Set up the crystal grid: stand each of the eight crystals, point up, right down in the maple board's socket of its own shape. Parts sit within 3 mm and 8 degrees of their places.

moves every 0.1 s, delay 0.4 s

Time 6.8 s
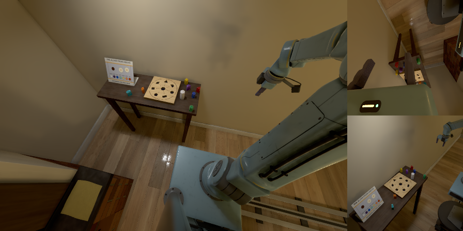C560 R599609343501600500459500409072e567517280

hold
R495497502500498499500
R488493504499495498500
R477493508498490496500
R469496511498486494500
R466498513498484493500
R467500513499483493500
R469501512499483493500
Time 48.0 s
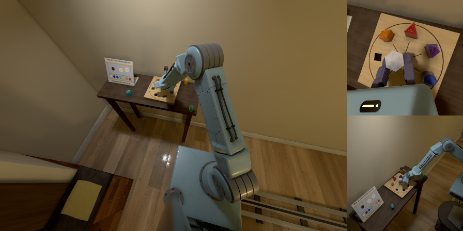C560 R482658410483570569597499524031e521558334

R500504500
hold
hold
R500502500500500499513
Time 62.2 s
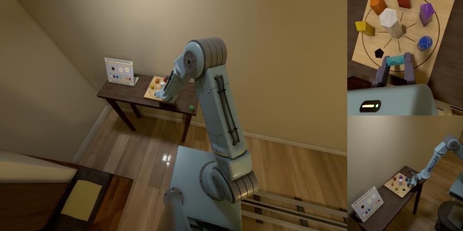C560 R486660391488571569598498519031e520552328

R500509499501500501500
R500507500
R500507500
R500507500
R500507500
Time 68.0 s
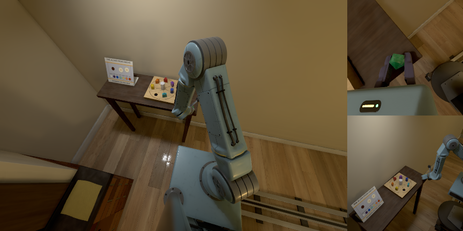C560 R533669361548571552573500432026e520552328

R471474515500496499500
R460476520500495499500
R454478522500494500500
R453481524500493500500
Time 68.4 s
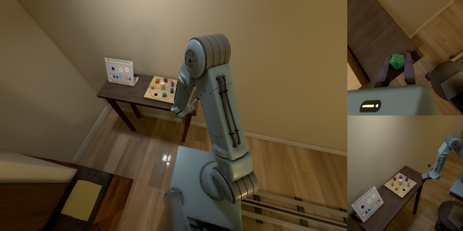C560 R531664362547571552574500433026e520549326

R453483524500493500500
R451485524500492500500
R451486524500492500500
R451489525500492500500
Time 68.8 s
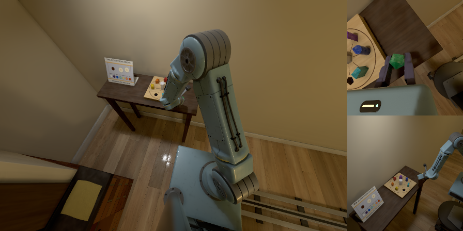C560 R513654371543571556579500439026e517544319

R451494525500492500500
R452503524500493501500
R457512521500494501500
R468522516500494500500
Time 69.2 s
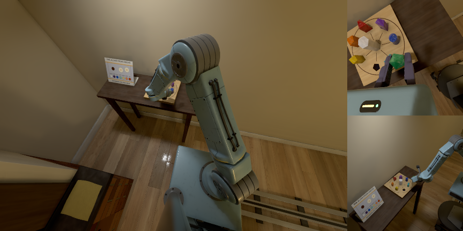C560 R493647382537571560586499448026e511546318

R480529510500495500500
R491527505
R498519502501499500500
R500509500
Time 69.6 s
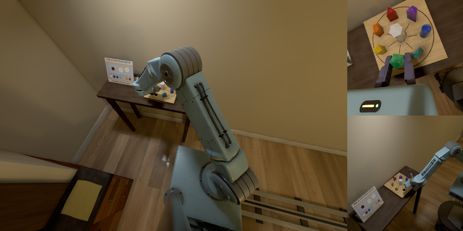C560 R473650392531571563590499457026e503555321

R500503499
hold
hold
R500503500
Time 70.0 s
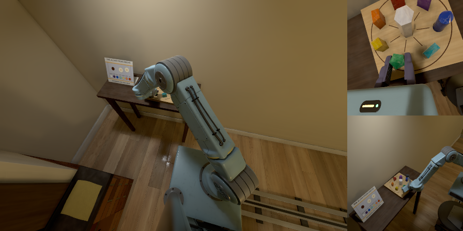C560 R469660394528571564592499460026e498564325

R501506501
R501507501
R500506500
R500506500500499500500
R500507500
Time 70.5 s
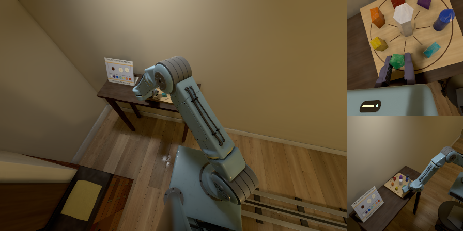C560 R469661393528571564592499460026e497564325

R500507500
R500506500
R500503500e501504504
hold
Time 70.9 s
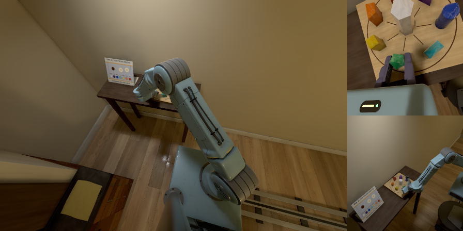C560 R469664394528571565592499461026e497566326

hold
R500501500500500500514
hold
hold
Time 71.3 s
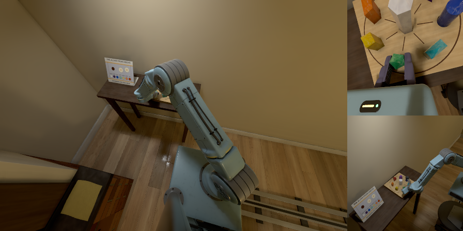C560 R469666394528571565592499461026e496568327

hold
R500498500
R501491500
R503480499
